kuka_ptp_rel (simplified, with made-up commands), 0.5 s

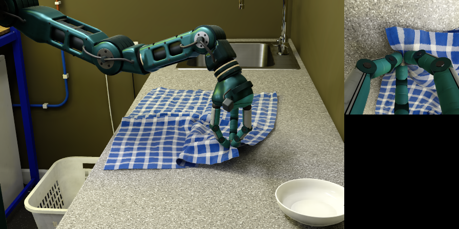R joints 65 65 45 -10 -72 -164, 335 -598 974, 0 1 -100, -16 99 1, 5, tips 0 -8 154, 11 6 153, -10 6 153. Torso joints 625. Camera -425 -1362 1432, 57 75 -34, 79 -62 -3

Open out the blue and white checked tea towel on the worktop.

PTP_REL {A1 -0.44, A2 -1.25, A3 8.95, A4 -0.29, A5 5.49, A6 0.29}
GRIP(0.0)
